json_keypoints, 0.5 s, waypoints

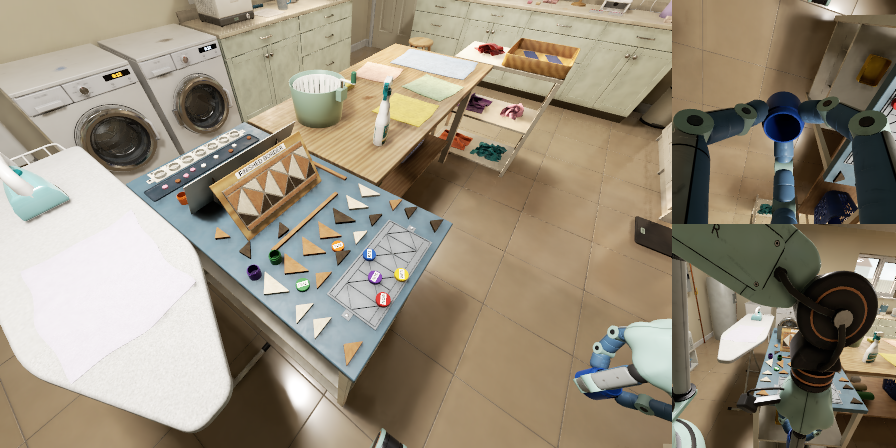R 298 1 263, 0 0 -100, 26 96 0, 28, tips 0 -23 145, 19 11 145, -19 11 145. Base. Camera 35 257 665, 51 38 -77, 60 -80 0
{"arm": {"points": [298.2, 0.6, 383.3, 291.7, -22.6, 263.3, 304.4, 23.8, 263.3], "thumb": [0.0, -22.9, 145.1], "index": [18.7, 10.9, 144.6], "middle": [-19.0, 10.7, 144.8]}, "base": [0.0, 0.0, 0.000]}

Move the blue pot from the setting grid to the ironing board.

{"arm": {"points": [300.2, -0.4, 382.8, 295.4, -16.4, 262.8, 304.2, 15.7, 262.8], "thumb": [0.0, 3.6, 130.4], "index": [-12.5, -6.9, 122.6], "middle": [12.9, -7.5, 121.8]}, "base": [-20.5, 22.9, 0.009]}
